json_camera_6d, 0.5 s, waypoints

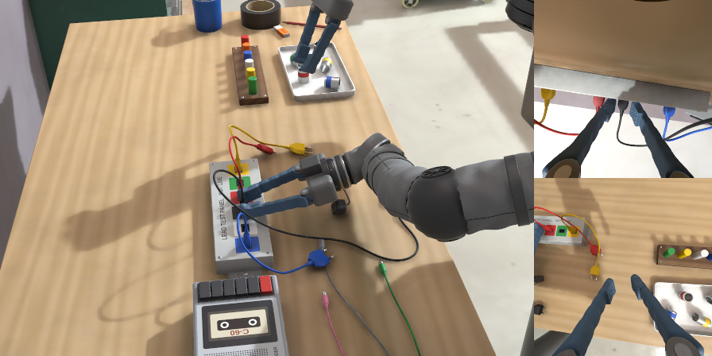R 82 -251 1573, -36 83 42, -34 -54 77, 32. L -36 46 1348, -94 32 10, 11 58 -81, 29. Camera 883, -4 -81 -59
{"right": {"position": [0.082, -0.251, 1.573], "rotation": [-0.868, -0.136, -0.478, -0.339, -0.542, 0.769], "gripper": 0.032}, "left": {"position": [-0.036, 0.046, 1.348], "rotation": [0.311, 0.752, 0.581, 0.111, 0.578, -0.808], "gripper": 0.029}}

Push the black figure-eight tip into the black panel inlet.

{"right": {"position": [0.082, -0.251, 1.573], "rotation": [-0.868, -0.136, -0.478, -0.339, -0.542, 0.769], "gripper": 0.032}, "left": {"position": [0.009, 0.020, 1.333], "rotation": [0.432, 0.706, 0.562, 0.109, 0.578, -0.809], "gripper": 0.032}}
